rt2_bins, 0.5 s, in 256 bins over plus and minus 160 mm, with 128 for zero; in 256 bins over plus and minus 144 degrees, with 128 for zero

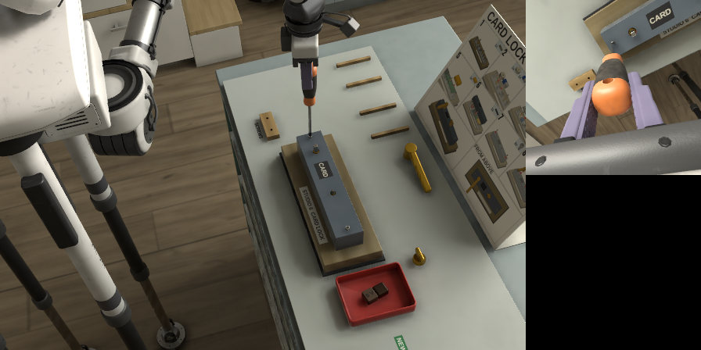R 609 41 1122, -1 1 -100, -28 -96 -1, 31. Base. Camera 374 -912 2013, 8 64 -77, 97 -24 -10

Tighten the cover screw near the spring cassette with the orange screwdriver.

0 128 128 135 128 128 139 203 128 128 128
